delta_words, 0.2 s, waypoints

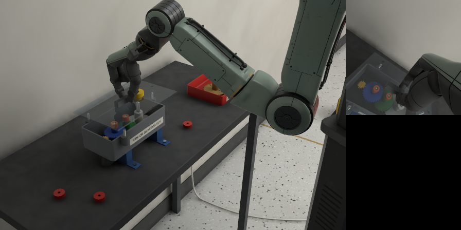R -126 558 999, 0 100 0, -77 0 63, 1, tips 19 41 148, 22 68 150, 8 54 76, -14 48 69. Camera 1528, 0 53 85, 100 0 0

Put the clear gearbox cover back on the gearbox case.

R right 0 tipaway 1 close 1t502517494i503483494m500500500r500500500
